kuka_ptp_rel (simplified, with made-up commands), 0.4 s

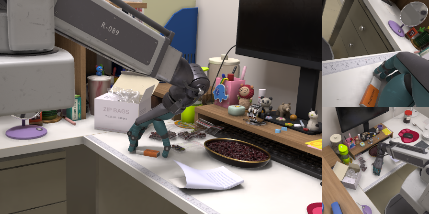R joints -4 63 38 32 -86 -129, 433 120 765, -1 0 -100, -57 82 1, 82, tips 15 -1 122, 21 96 121, 4 96 123, -13 97 120, -28 95 102. Torso joints 696. Camera -219 -872 1189, 55 80 -25, 83 -56 4

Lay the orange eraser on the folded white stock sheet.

GRIP(59.8)
SET_thumb({thumb_x 0.1, thumb_y 12.0, thumb_z -0.1})
SET_index({index_x 0.0, index_y -12.4, index_z 1.8})
SET_middle({middle_x 0.0, middle_y -12.3, middle_z 0.0})
SET_ring({ring_x 0.0, ring_y -11.6, ring_z 0.0})
SET_little({little_x -0.1, little_y -9.5, little_z 4.3})
